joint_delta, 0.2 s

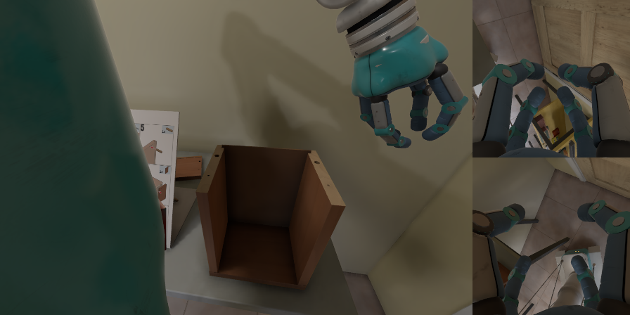R joints 73 84 -68 127 74 -56 -137, 471 -266 335, 52 24 -82, -74 -35 -57, 70, tips 0 -42 123, 42 0 124, 0 42 123, -42 0 123. L joints 80 64 -82 125 67 -48 -98, 447 127 280, 37 -44 -82, 91 1 41, 23, tips 0 18 123, 19 0 123, 0 -18 123, -18 0 123. Torso joints 578. Base. Head 57 32. Camera 128 75 374, 46 71 -53, 84 -54 0

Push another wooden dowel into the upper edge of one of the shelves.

R500507502510498500505499t500500500i500500500m500500500r500500500 L500503501510494497508500t500500500i501500500m500500500r500500500 B476502481 E500500
